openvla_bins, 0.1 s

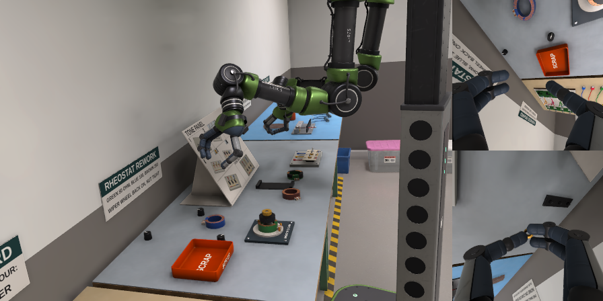R 211 -77 1884, -36 80 48, -91 -19 -37, 0, tips 0 -9 128, 12 8 131, -12 10 130. L -33 31 1144, -39 92 9, 69 36 -63, 56, tips 0 37 134, 12 -36 136, -12 -36 136. Base. Camera 572, -9 -96 -28

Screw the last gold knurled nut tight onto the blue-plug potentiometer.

128 128 128 128 128 128 0 128 128 128 128 127 128 128 128 129 128 128 128 128 128 128 111 128 128 128 128 128 128 128 128 128 118 146 116
